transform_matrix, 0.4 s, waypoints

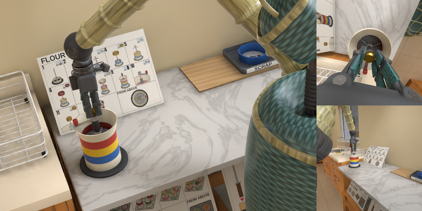R 780 -27 231, 0 0 -100, -79 61 0, 26. Camera -258 927 1208, 51 -63 -58, -82 -56 -11
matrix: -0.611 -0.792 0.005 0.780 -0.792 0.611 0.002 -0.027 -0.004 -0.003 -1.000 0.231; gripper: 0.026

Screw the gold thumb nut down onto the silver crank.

matrix: -0.854 -0.520 0.006 0.781 -0.520 0.854 -0.010 -0.029 0.000 -0.012 -1.000 0.233; gripper: 0.043
